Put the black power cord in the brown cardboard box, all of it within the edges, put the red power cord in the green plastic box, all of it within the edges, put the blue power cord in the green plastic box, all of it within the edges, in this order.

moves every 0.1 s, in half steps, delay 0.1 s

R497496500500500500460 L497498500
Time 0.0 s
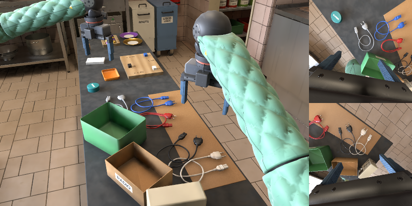C533 R535598400500600500587500450110e558595288 L446596491500600500587500451110e323573482

R492510500500514500460e500496506
R483532502500534500460e502484490
R476550503500550500460e502472485 L497496497
R473560503501560499464e502470482
R472564502501564499500e500492492
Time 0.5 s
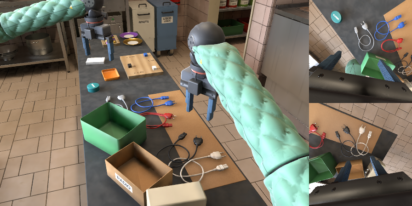C533 R531608401500600500567500425040e558589284 L446596491500600500587500451110e323572482

R470568503500566500500e500514500
R470568506501566501500
R470568506500568500500 L497498500
R470564503500566500500
R469566504500566500500
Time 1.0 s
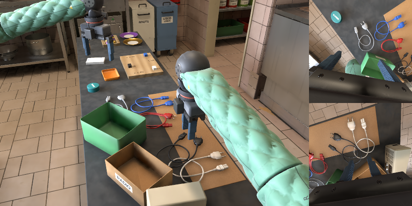C533 R524626402500600499512499401040e558594283 L446596491500600500587500451110e324573482

R470564503501562499500
R474554505501554499500
R483534502501536501500
R492514500500516500500
L499496499
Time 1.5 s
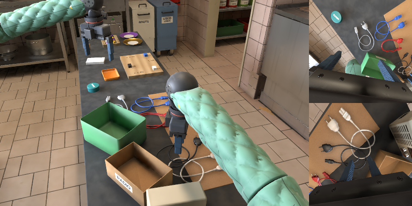C533 R519639403500600500473500404040e557599284 L446596491500600500587500451110e323573482

hold
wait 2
R497496500
R496492498
hold
hold
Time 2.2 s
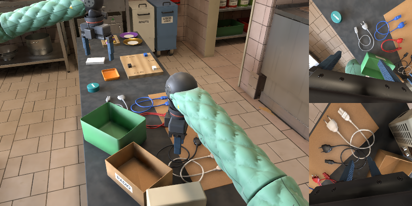C533 R519638403500600500473500404040e557599284 L446596491500600500587500451110e324572482

hold
R499522501500502500496
R499548501501504501500
R499570499501504501500
R499576499e496526504
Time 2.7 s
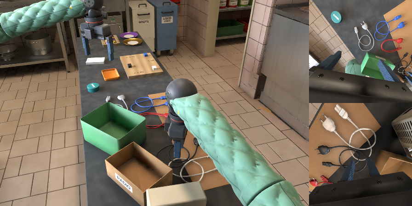C533 R519647403500600500471500404036e557602283 L446596491500600500587500451110e324572482

R497568500e497520506
R499550501
R499536499
R499526499
R497520497
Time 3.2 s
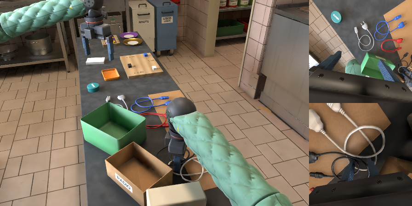C533 R519659403500600502471502404036e556604282 L446596491500600500587500451110e324572482

R497520497
hold
hold
hold
R497516497494500500464
R497514497
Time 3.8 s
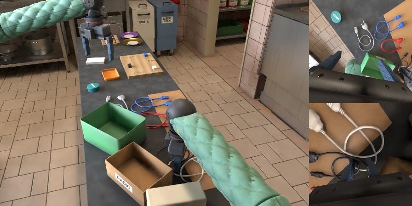C533 R519659403500600503471503404036e556604281 L446596491500600500587500451110e324573482

hold
R495512494
hold
hold
L496496498
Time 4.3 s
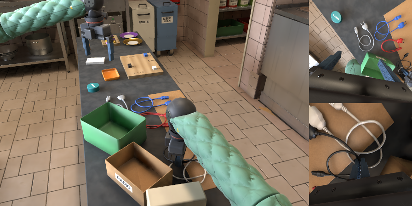C533 R520659404500600503471503404005e556605282 L446596491500600500587500451110e324572482

hold
L497498500
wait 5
R496508493
R496500493
R496486496
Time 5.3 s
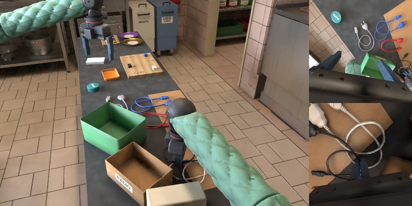C533 R520658404500600503471502404005e556604282 L446596491500600500587500451110e324573482

R496468501494500500500
R497446508
R498432513497500500500
R499418517
R499410523497498500500
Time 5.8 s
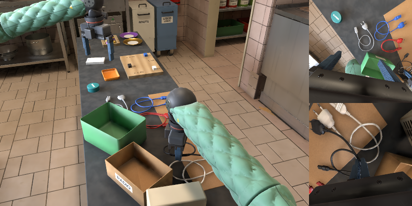C533 R520648406500600499471499404005e557601287 L446596491500600500587500451110e324572482

R499402525
R499398525
R496396522e501468551
R491394519497500500500e501466551
R485396511e499468547
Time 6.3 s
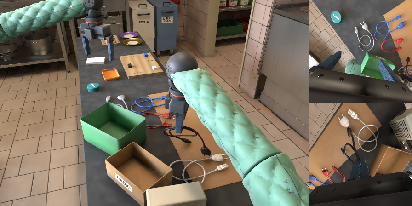C533 R520622412500600498472498404005e558593297 L446596491500600500587500451110e324573482

R476402500e500466535
R465412486e502444514
R456420475
R445434464e501414486 Le511508500
R438448453500498500500e499424482
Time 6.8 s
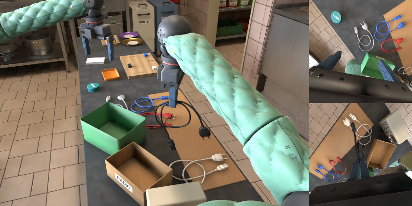C533 R512600410500600497472497404005e558579299 L446596491500600500587500451110e324573482

R432456443e500448479
R432472443
R441486451499498501500
R447494457
R455498463499498501500
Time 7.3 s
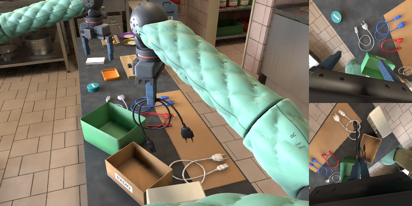C533 R496593396500600497473498404005e558571294 L446596491500600500587500451110e324573482

R466498472
R474498480
R482498486
hold
hold
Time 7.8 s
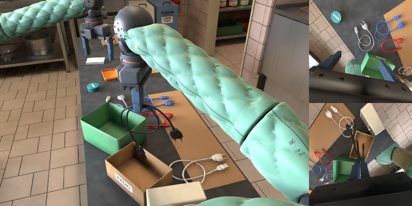C533 R489593391500600497474497403005e558571292 L446596491500600500587500451110e324573482

hold
hold
hold
hold
hold
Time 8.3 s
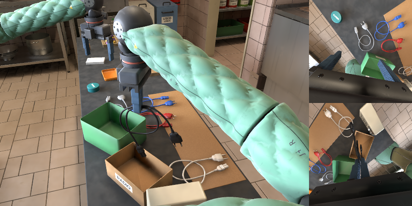C533 R489593391500600497474497403005e558571292 L446596491500600500587500451110e324573482

hold
hold
hold
hold
hold
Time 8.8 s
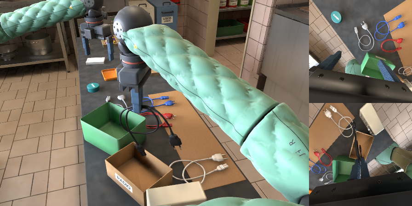C533 R489593391500600497474497403005e558571292 L446596491500600500587500451110e324573482

hold
hold
hold
hold
hold
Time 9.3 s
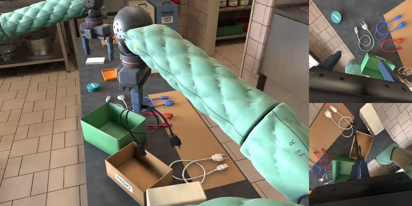C533 R489593391500600497474497403005e558571292 L446596491500600500587500451110e324573482

hold
hold
hold
hold
hold
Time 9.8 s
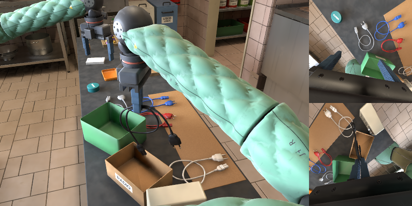C533 R489593391500600497474497403005e558571292 L446596491500600500587500451110e324573482

hold
hold
hold
hold
hold
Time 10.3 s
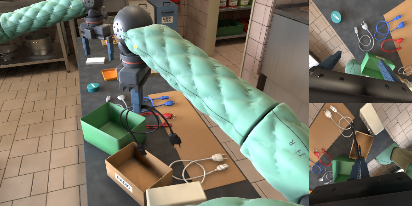C533 R489593391500600497474497403005e558571292 L446596491500600500587500451110e324573482

hold
R496498498500492500500
R496500496500484500500
R495502491500474500500e500502500
R495502491501466501500
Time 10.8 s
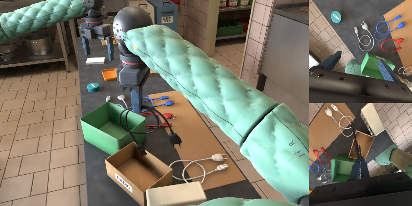C533 R489593390500600497482497402005e558571292 L446596491500600500587500451110e324573482

R493502490501456501500
R493504487501446501500
R492506485501438501500
R492510483501432501500
R492512483500430500500e502514493
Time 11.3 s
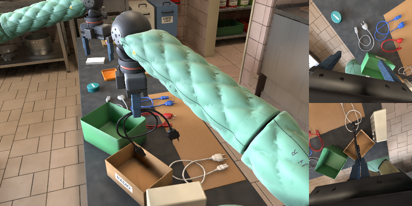C533 R488595387499600498528498404005e558574289 L446596491500600500587500451110e324573482

R492514483500428500500
R489516483501426501500
R489520483501428501500
R491522484503430500500
R491524484501430499500e502518487
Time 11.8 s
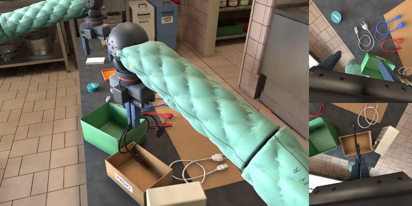C533 R487601383500600499581500442005e559578285 L446596491500600500587500451110e324573482

R491524484501436499500e500514489
R492522485500444500500e500514492
R492518488500454500500
R493514490501462501500
R495510494503472500500
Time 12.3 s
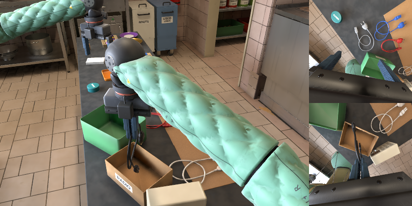C533 R485607379500600499599500489005e558581281 L446596491500600500587500451110e324573482

R496506496501480499500
hold
hold
R496496498500500500500
hold
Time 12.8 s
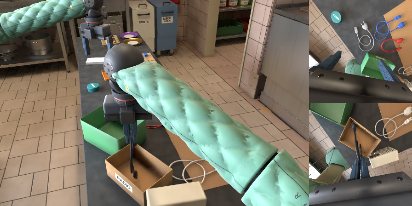C533 R485609379500600500600500501005e558582281 L446596491500600500587500451110e324573482

hold
hold
hold
hold
hold
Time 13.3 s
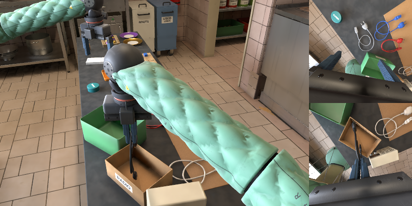C533 R485609378500600500600500501005e558582281 L446596491500600500587500451110e324573482

hold
hold
R497498500
R492504500500498500500
R486512499
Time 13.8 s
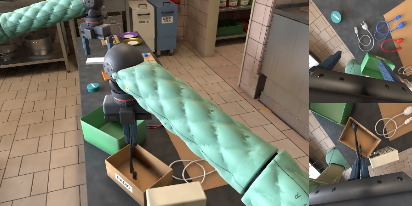C533 R485609378500600500600500501005e558582281 L446596491500600500587500451110e324573482

R483524502500498500500
R483536505500498500500
R493546507
R505548509
R518548511
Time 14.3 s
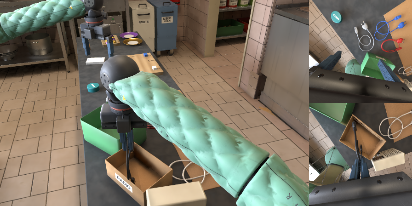C533 R482618380500600500600500503005e558587282 L446596491500600500587500451110e324573482

R524550511e498520491
R528550513500508500500e499516487
R531548510500514500500
R532544506501520499500
R531540501501524499500
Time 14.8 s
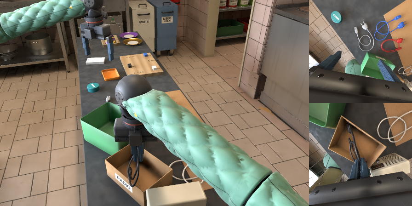C533 R490632383500600499600500496005e558591277 L446596491500600500587500451110e324573482

R524528500501522499500
R516518499500516500500
R507508502
R501500501
hold
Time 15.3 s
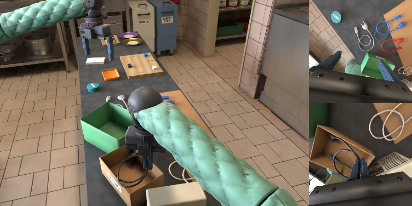C533 R495639383500600500598500483005e558592274 L446596491500600500587500451110e324573482

hold
hold
hold
R496516498501506499500
R496536498501514499500
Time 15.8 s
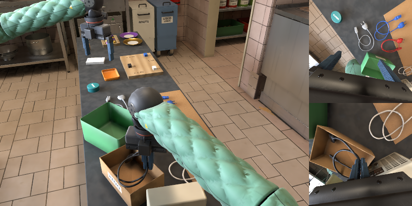C533 R495639383500600500598500482005e558592274 L446596491500600500587500451110e324573482

R496548496500516500500
R496546496500514500500
R496546496500512500500
R496542496501510499500
R496540496500510500500
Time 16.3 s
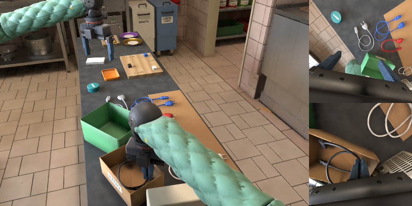C533 R495651382500600500595500470005e557597273 L446596491500600500587500451110e324573482

R496536496500508500500
R496522498
hold
hold
hold
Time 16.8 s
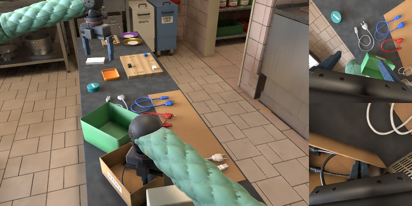C533 R494658382500600500594500466005e557599273 L446596491500600500587500451110e324573482

R494494503500500500514
R491490505e504498516
R491482505
R493472501500498500500
R494460500
R496450498
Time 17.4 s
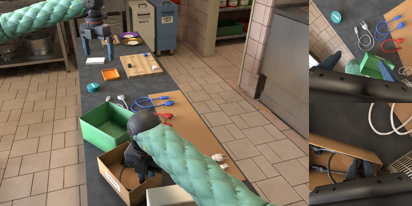C533 R493654382500600500594500467019e557597274 L446596491500600500587500451110e324573482

R497440500
R497434500
R496422501
R496414498
R496422498e504474513
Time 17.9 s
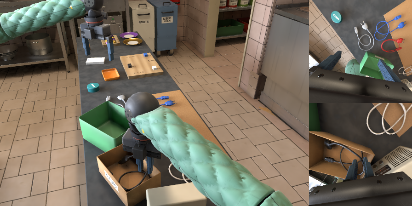C533 R493637383500600500594500467019e558592276 L446596491500600500587500451110e324573482

R499442499
R499468499
R497488500500500500500
hold
hold
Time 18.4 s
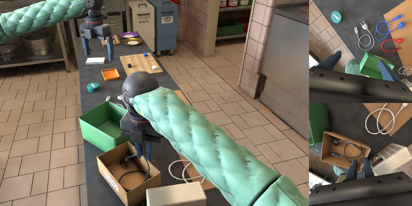C533 R493627383500600500594500467019e558588276 L446596491500600500587500451110e324573482

R500516500500502500482
R503534500
R506544500500502500500
R506546500
R503546500500502500500
